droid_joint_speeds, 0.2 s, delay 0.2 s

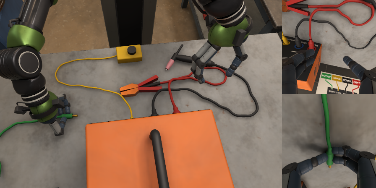R joints 15 -12 95 24 -49 155, 435 -261 2, -1 16 -99, -100 -4 0, 7, tips 0 -10 126, 12 13 130, -12 14 130. L joints -23 -15 125 138 103 115, 423 173 174, 42 -6 -90, -8 99 -10, 70, tips 0 44 145, 12 -43 145, -12 -43 145. Torso joints 813. Base. Camera 641 -65 617, -39 8 -92, 14 99 3

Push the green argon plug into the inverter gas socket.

[-0.04, -0.25, 0.37, 0.18, 0.25, -0.24, 1.00, 0.000, 0.000, 0.000, 0.000, 0.000, 0.000, 0.000, 0.000, 0.000, 0.00, 0.00, 0.00, 0.00, 0.00, 0.00, 0.45, 0.000, 0.000, 0.000, 0.000, 0.000, 0.000, 0.000, 0.000, 0.000, 0.000, 0.000, 0.000, 0.00]
